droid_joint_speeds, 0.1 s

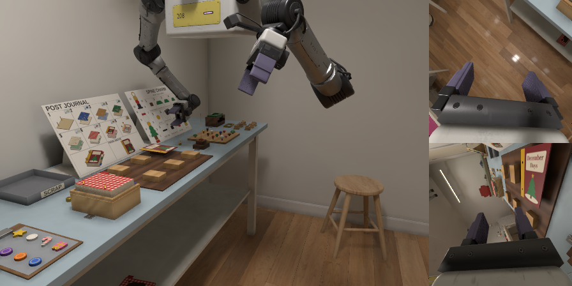R joints -40 51 -81 82 65 95 -127, -113 -328 155, 94 22 -27, -26 -6 -96, 52. L joints -18 29 26 143 43 -94 144, 330 381 384, 55 -8 -83, -63 -70 -34, 94. Torso joints 681. Base. Camera 949 770 443, -75 -60 -26, -63 78 -1

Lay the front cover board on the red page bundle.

[0.27, -0.48, -0.03, -0.93, 0.09, 0.00, 0.47, 0.45, 0.00, 0.00, 0.00, 0.00, -0.01, 0.01, 0.00, 0.00, 0.002, 0.000, 0.000, 0.00]
